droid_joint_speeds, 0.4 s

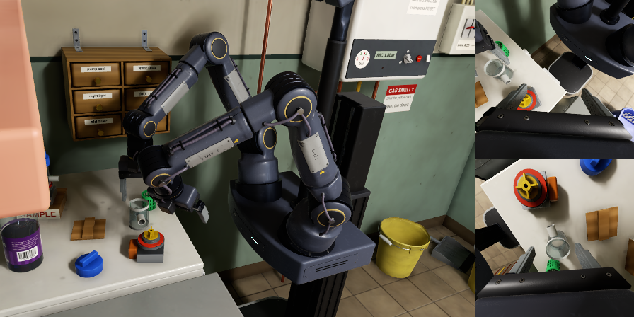R joints -20 34 -5 96 -19 57 137, 473 -115 109, 0 0 -100, 94 -34 0, 80. L joints -27 36 -21 89 19 83 45, 406 64 163, -44 -37 -82, -64 77 0, 110. Torso joints 514. Base. Camera 723 897 765, -43 -79 -44, -90 43 10

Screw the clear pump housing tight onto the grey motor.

[0.04, -0.04, -0.02, 0.02, 0.00, -0.01, 0.34, 0.27, 0.65, 0.58, 0.12, -0.29, 0.72, -0.08, -0.07, 0.00, 0.000, 0.000, 0.000, 0.000]
